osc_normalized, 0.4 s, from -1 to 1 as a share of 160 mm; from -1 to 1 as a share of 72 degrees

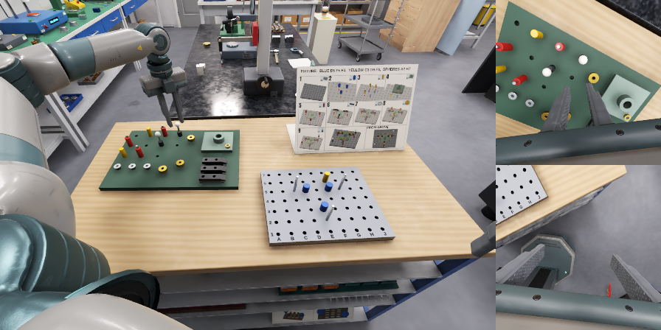R 453 -260 224, 0 0 -100, 0 -100 0, 128. L 567 604 121, 0 -1 -100, 92 -39 0, 30. Base. Head 31 45. Camera 124 43 572, 61 36 -71, 51 -86 0

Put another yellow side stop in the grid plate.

[0.000, 0.000, 0.000, 0.000, 0.000, 0.000, -1.00, -0.095, 0.540, -0.115, 0.002, -0.001, 0.043, 0.53, 0.000, 0.000, 0.000, 0.000, 0.000]
